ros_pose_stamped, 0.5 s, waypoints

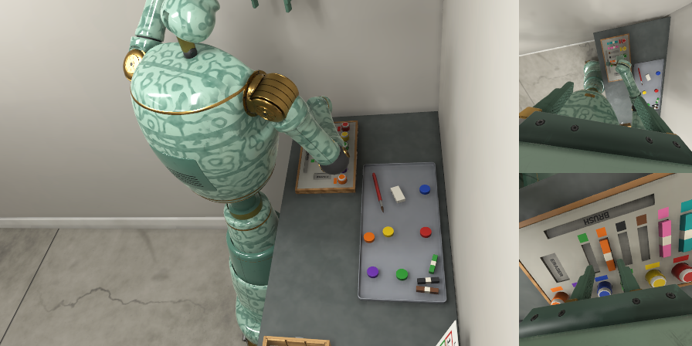R 339 -153 53, 0 0 -100, 94 35 0, 41. L 345 -47 637, 0 0 -100, 0 -100 0, 110. Base. Camera -741 -918 1390, 48 51 -72, 53 -82 -23
right_pose: {position: {x: 0.3388, y: -0.1533, z: 0.0527}, orientation: {x: -0.569, y: -0.822, z: 0.001, w: 0.000}}
right_gripper: {position: 0.0410}
left_pose: {position: {x: 0.3454, y: -0.0470, z: 0.6371}, orientation: {x: 1.000, y: 0.000, z: -0.001, w: 0.001}}
left_gripper: {position: 0.1100}
base: {forward: 0.0000, left: 0.0000, turn_left: 0.000}

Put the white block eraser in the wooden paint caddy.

right_pose: {position: {x: 0.3045, y: -0.2918, z: 0.0675}, orientation: {x: -0.764, y: -0.645, z: 0.002, w: 0.006}}
right_gripper: {position: 0.0419}
left_pose: {position: {x: 0.3452, y: -0.0475, z: 0.6372}, orientation: {x: 1.000, y: 0.000, z: -0.001, w: 0.000}}
base: {forward: 0.0000, left: 0.0001, turn_left: 0.000}
